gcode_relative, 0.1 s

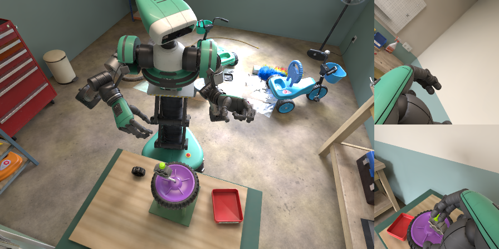R 531 -15 447, -9 67 -74, 98 20 7, 41, tips 15 19 124, 24 74 125, 6 75 125, -10 40 66, -21 39 60. L 512 297 506, 100 -2 7, -1 -97 -22, 54, tips 15 -12 124, 24 -82 126, 6 -82 125, -10 -40 66, -21 -39 60. Base. Camera 972 137 1018, -63 -2 -78, -7 100 3

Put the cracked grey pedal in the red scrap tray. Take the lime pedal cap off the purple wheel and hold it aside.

T1 G91 G1 X9.5 Y5.7 Z-3.9 A-3.9 B-0.6 C0.7 S42.5
T1 M100 (ring) 1.3 -0.1 -0.2
T2 G91 G1 X12.4 Y-10.5 Z-12.3 A0.7 B-0.1 C-3.9 S55.9
